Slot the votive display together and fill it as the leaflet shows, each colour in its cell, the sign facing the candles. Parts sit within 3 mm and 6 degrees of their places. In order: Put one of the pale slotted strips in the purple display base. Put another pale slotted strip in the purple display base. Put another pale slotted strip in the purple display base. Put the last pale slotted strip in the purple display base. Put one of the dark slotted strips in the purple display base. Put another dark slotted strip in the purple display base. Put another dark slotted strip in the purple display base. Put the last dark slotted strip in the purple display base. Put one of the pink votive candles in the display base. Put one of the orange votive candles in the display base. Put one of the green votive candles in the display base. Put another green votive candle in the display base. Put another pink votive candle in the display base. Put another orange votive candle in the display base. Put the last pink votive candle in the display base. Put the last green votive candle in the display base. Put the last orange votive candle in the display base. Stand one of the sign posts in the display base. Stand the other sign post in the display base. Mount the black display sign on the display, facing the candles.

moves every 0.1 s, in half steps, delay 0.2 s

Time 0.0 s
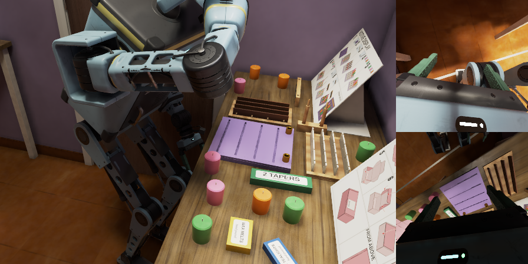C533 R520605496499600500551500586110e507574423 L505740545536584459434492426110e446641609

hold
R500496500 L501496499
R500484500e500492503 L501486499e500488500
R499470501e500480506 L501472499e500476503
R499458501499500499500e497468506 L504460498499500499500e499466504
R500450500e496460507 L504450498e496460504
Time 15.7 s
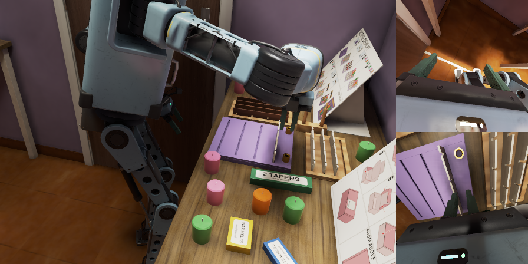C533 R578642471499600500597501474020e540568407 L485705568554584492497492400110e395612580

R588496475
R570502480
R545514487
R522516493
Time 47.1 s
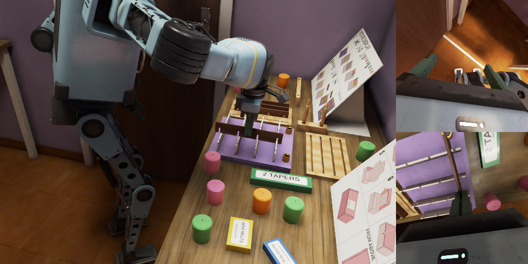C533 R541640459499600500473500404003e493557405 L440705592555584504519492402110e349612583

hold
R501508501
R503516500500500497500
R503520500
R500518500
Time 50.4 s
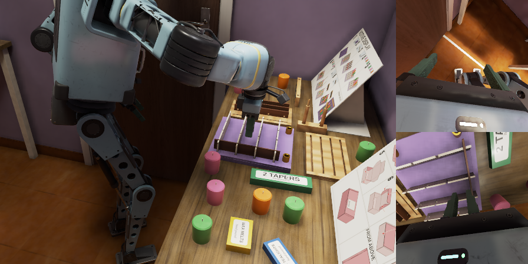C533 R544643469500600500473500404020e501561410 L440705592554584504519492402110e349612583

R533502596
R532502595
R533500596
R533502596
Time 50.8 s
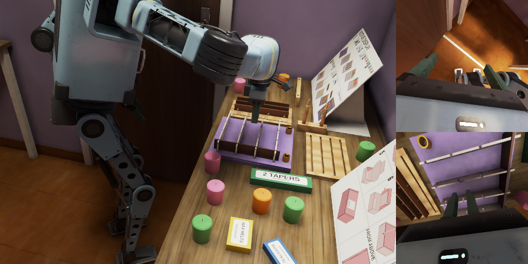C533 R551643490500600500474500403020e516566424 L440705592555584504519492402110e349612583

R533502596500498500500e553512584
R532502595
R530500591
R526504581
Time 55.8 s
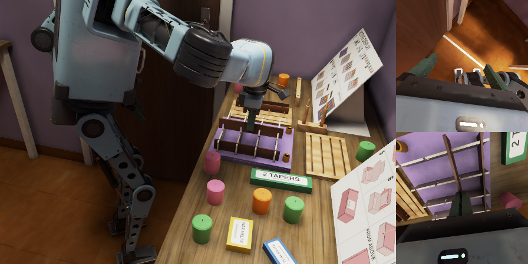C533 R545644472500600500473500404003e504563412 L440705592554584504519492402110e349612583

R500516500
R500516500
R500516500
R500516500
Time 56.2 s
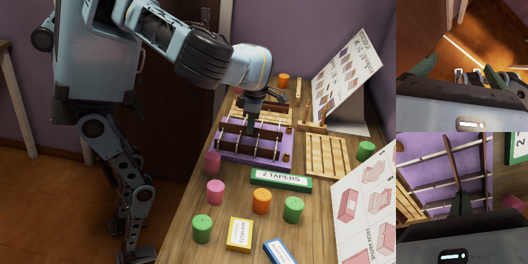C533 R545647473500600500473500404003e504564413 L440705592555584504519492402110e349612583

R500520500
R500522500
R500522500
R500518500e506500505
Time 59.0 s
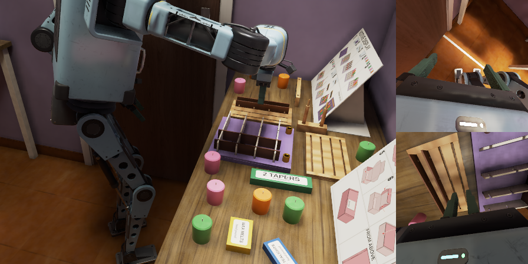C533 R560643521499600500474500403020e530571448 L440705592554584504519492402110e349612583

R513518536
R506514514
hold
R500500500500500500500
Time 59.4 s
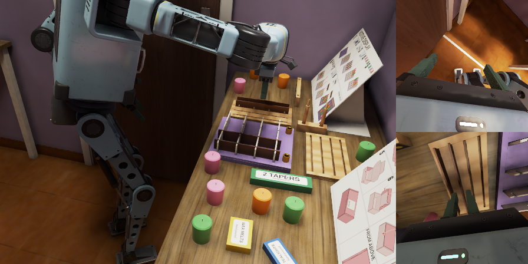C533 R564646533500600500475500403020e534574463 L440705592554584504519492402110e349612583

hold
R500502500
R500516500
R500532500500498500500
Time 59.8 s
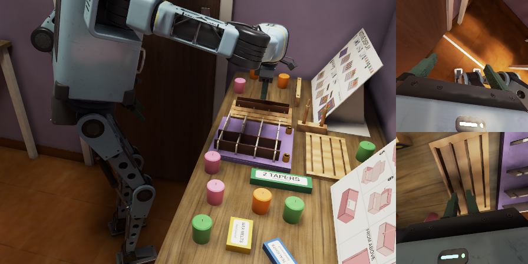C533 R564646533500600500475500403020e534574463 L440705592555584504519492402110e349612583

R499544501
R500546500e498514511
R500540500
R500530500
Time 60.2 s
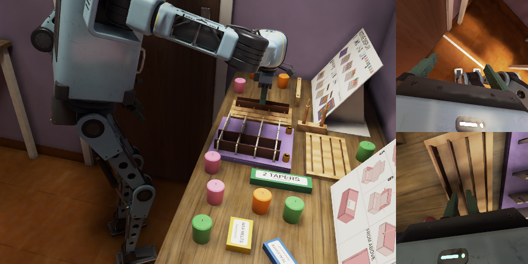C533 R564655533500600500476500403020e533577465 L440705592554584504519492402110e349612583

R499518499
hold
R501498501
R501500501500500500480
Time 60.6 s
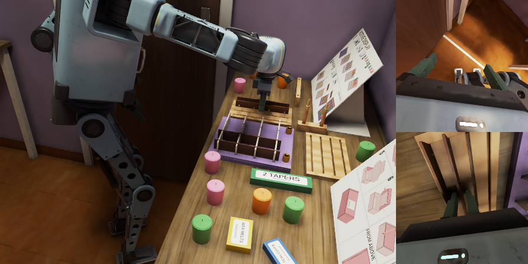C533 R564659533500600500476500403020e533579466 L440705592554584504519492402110e349612583

R500500500
hold
hold
R500496500
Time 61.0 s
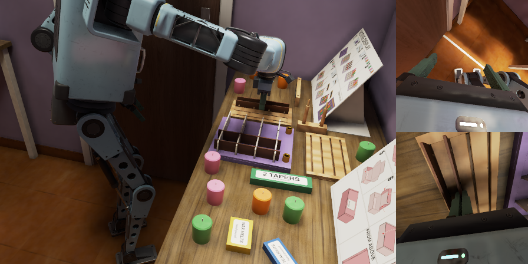C533 R564659533500600500476500403003e533579466 L440705592554584504519492402110e349612583

R500482500
R499462499
R494440489
R489430474
R481438444499502501500
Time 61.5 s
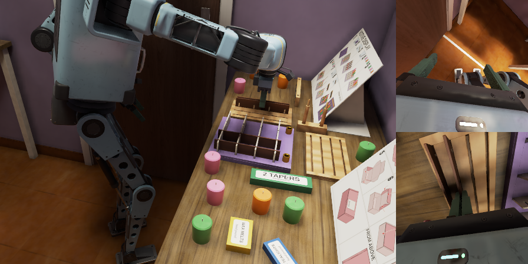C533 R564653532500600500476500403003e533575463 L440705592555584504519492402110e349612583

R470456418
R465466405
R467470404500502500500
R467476404
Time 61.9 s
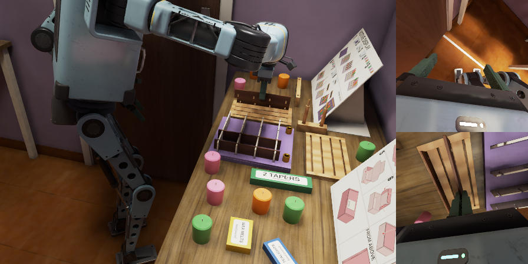C533 R560642522500600500475500403003e531571451 L440705592555584504519492402110e349612583

R464486404
R467500406501502501500
R470510415
R478520439
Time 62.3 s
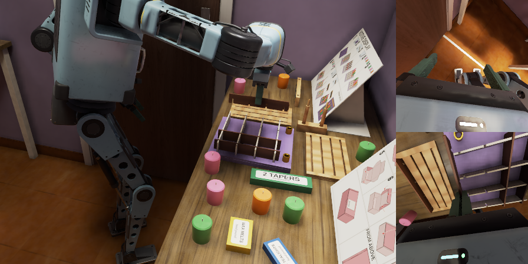C533 R553637501500600500474500403003e522566431 L440705592555584504519492402110e349612583

R487522467
R495516487
R500506497
hold
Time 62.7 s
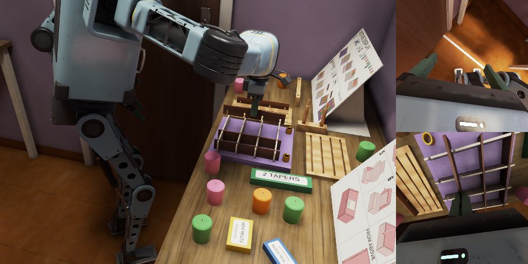C533 R548640487500600501473500404003e513565420 L440705592555584504519492402110e349612583

hold
R500508500497500500500
R500516500
R500520500499500499500
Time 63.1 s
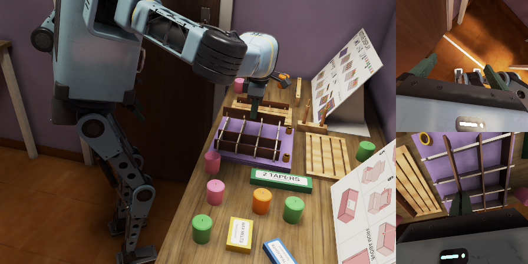C533 R548641486500600500473500404003e513565420 L440705592555584504519492402110e349612583

R501516499e504498504
R501514499
R501514501
R500514500
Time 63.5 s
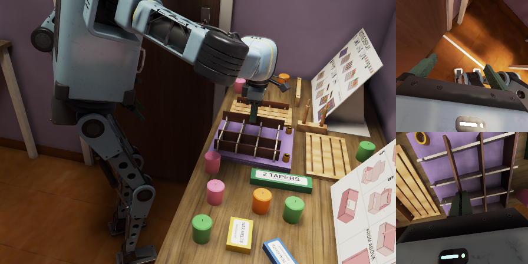C533 R549645486500600499473499404003e514566421 L440705592554584504519492402110e349612583

R500514500
R500514500
R500516500
R500514500
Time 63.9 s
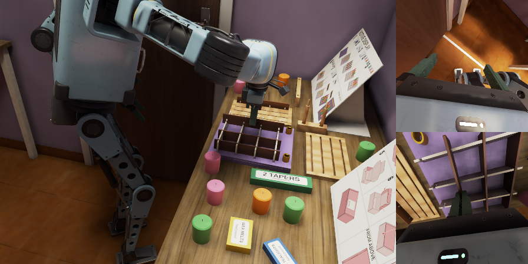C533 R549648486500600499473499404003e514567422 L440705592555584504519492402110e349612583

R500516500
R500518500
R500520500
R500518500
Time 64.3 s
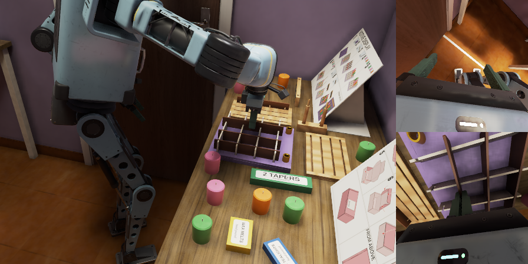C533 R548652486500600499473499404003e514568423 L440705592555584504519492402110e349612583

R500516500
R500510500
hold
hold
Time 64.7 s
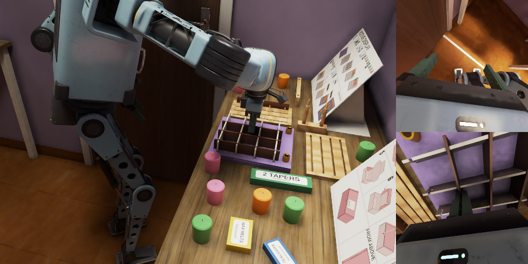C533 R548655486500600499473499404003e515569423 L440705592555584504519492402110e349612583

hold
R500506500500500500517
hold
hold
R500498500
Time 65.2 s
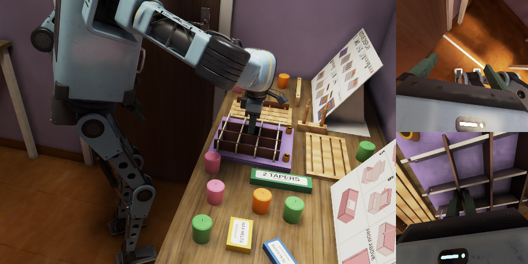C533 R548655486500600499473499404019e515569424 L440705592554584504519492402110e349612583

R500488500
R500468500
R505448510
R510436528
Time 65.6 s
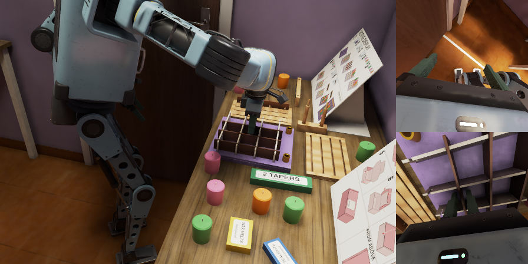C533 R548654486500600499473499404020e515569423 L440705592555584504519492402110e349612583

R518448557
R529476587
R535498603e560512588
R538504609500498500500
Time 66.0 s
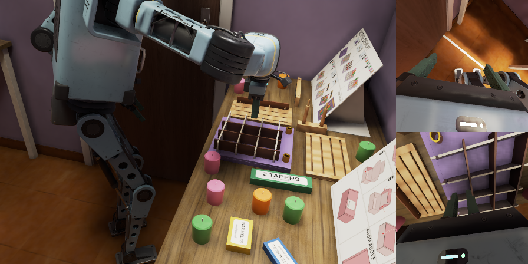C533 R552642498500600499473499404020e520568430 L440705592555584504519492402110e349612583

R539502607
R535504606
R537502605
R535502603503498500500
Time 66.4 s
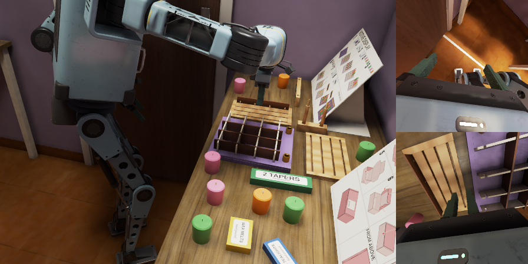C533 R559643518500600499474499403020e529570446 L440705592554584504519492402110e349612583

R530506585
R519516556
R511518526
R503510508
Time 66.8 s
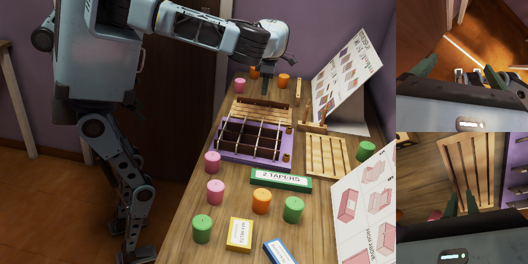C533 R566645539499600500475500403020e534574470 L440705592554584504519492402110e349612583

hold
hold
hold
R500516500
R500534500499498499500
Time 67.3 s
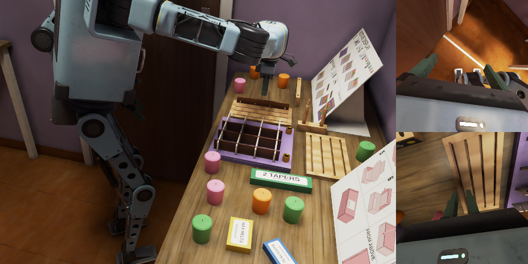C533 R566646540500600500475500403020e534574471 L440705592555584504519492402110e349612583

R500546500
R501546501
R500540500
R500530500
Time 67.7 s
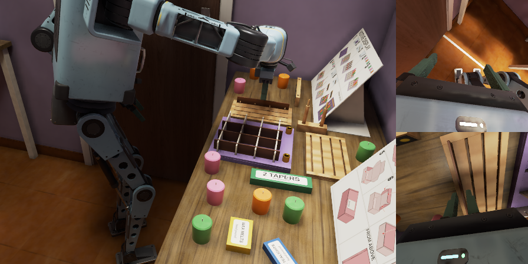C533 R566653540500600500476500403020e534578473 L440705592554584504519492402110e349612583

R500516500
hold
hold
R500500500500500500480
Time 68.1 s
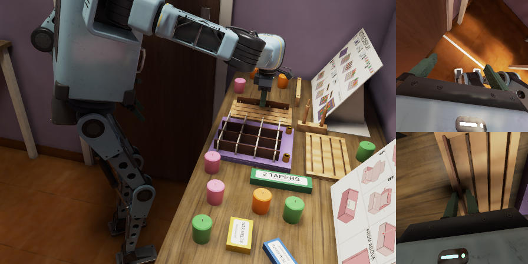C533 R566659540500600500476500403020e533580474 L440705592554584504519492402110e349612583

R500500500
hold
hold
R500496500
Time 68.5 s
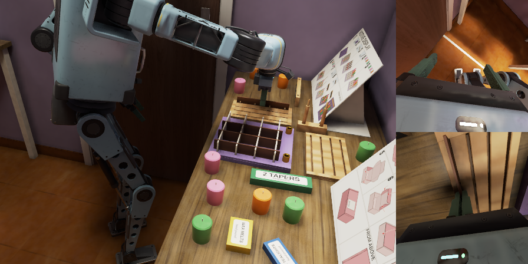C533 R566659540500600500476500403003e533580474 L440705592555584504519492402110e349612583

R500480500
R500460497
R494440483e509464470
R486434462
R475448433500502500500
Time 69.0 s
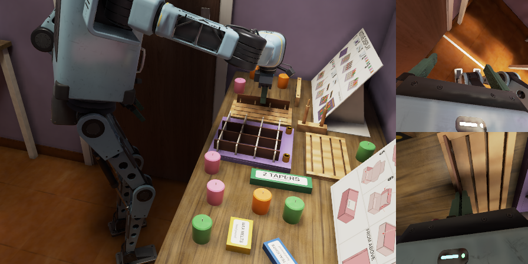C533 R566653540500600500476500403003e534576471 L440705592555584504519492402110e349612583

R465468408
R462480397500502503500
R462480397500502503500
R464482401
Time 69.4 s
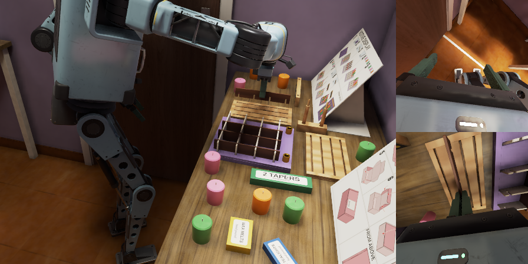C533 R561643527501600500475500403003e533571456 L440705592555584504519492402110e349612583

R467484409500502500500
R475498433
R484510461499502501500
R494512483
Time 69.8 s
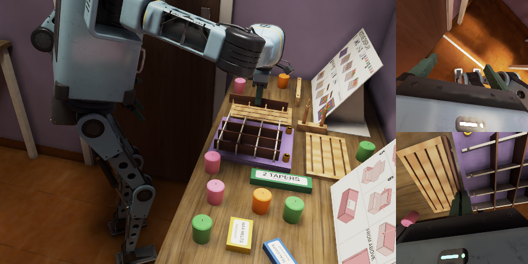C533 R554639504501600500473501404003e522567433 L440705592555584504519492402110e349612583

hold
hold
hold
R500510500
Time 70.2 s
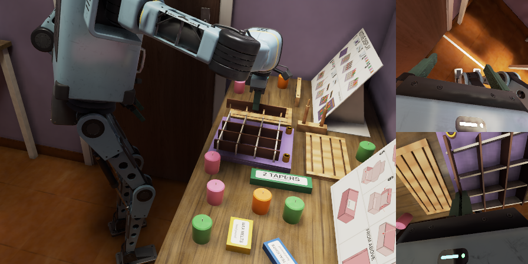C533 R552641501500600500473500404003e522568431 L440705592555584504519492402110e349612583

R500518500500498500500
R500522500
R500518500
R500516500
R501516501
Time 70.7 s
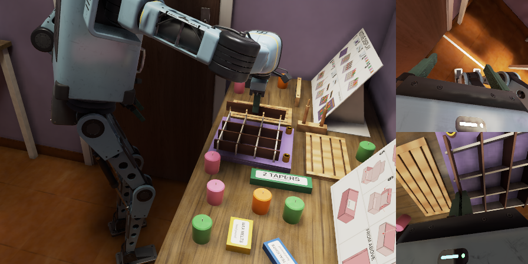C533 R552644500500600500474500404003e522569432 L440705592554584504519492402110e349612583

R501516501
R500516500
R499516499
R500518500e503500506
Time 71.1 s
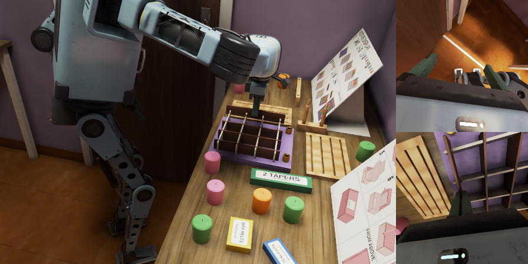C533 R552647501500600500474500404003e522570433 L440705592554584504519492402110e349612583

R500520500
R500520500
R499522499
R500518500
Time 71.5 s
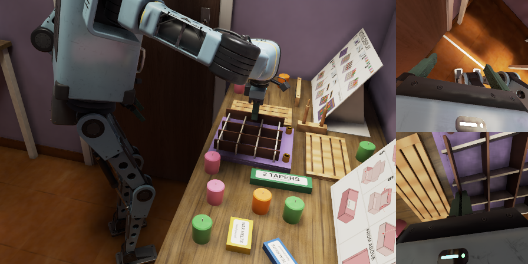C533 R552652501500600500474500404003e522571434 L440705592555584504519492402110e349612583

R500512500
hold
hold
R500504500500500500517
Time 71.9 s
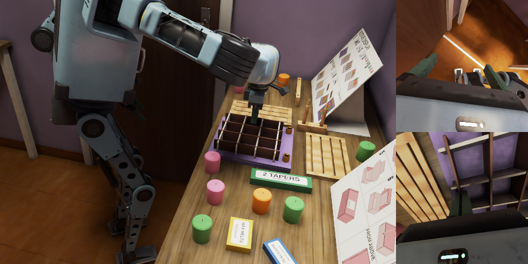C533 R552654501500600500474500404003e522572434 L440705592555584504519492402110e349612583

hold
hold
hold
R500488500
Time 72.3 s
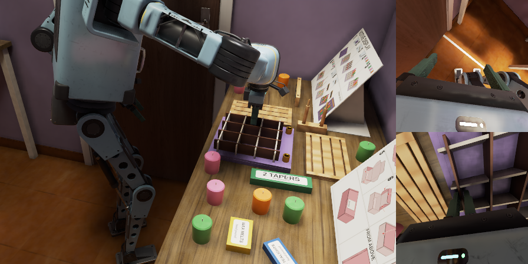C533 R552655500500600500474500404018e522573434 L440705592554584504519492402110e349612583

R500470500
R495448490500500500503
R485434478
R469440454500500500509
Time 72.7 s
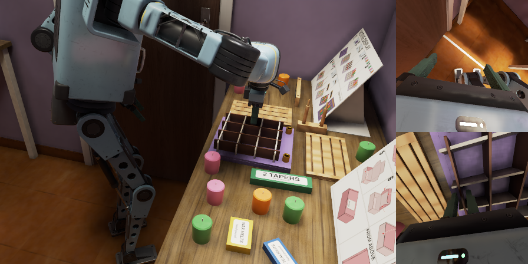C533 R552651500500600500474500404020e521570432 L440705592555584504519492402110e349612583

R449470428
R439492410500500500509
R436498405
R437496406500500500508
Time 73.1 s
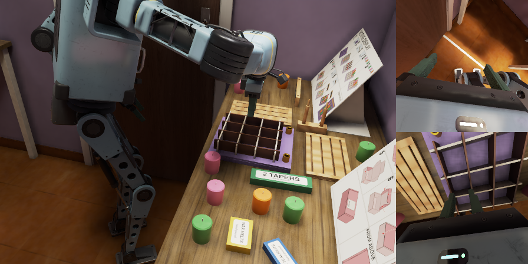C533 R544641489500600500474500404038e511564418 L440705592555584504519492402110e349612583

R437496409
R436498408500500503508
R436498408
R437498409500500500507e394462459
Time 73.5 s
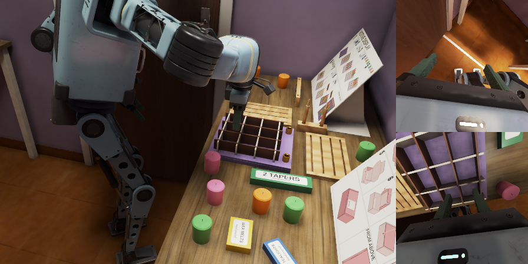C533 R533640471501600500474500404048e496559407 L440705592555584504519492402110e349612583

R440498412e395460469
R452502428500498500503e417468481
R468512452
R484518477
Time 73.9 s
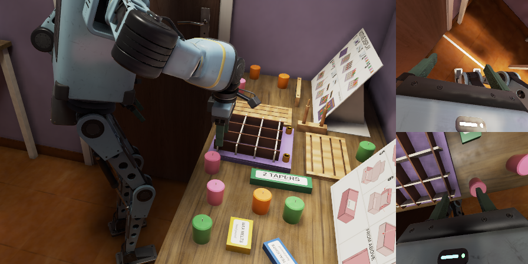C533 R520640451500600500474500403063e474551398 L440705592554584504519492402110e349612583

hold
R500502497
R500500500
hold
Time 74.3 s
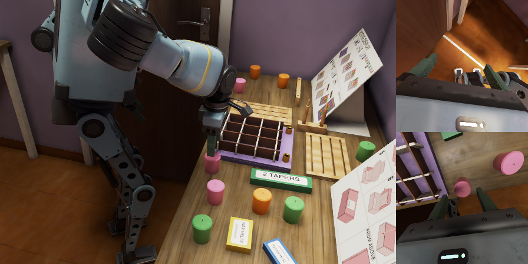C533 R515642444500600500475500403066e468548396 L440705592554584504519492402110e349612583

R500506500
R499520499
R497532500
R497540500
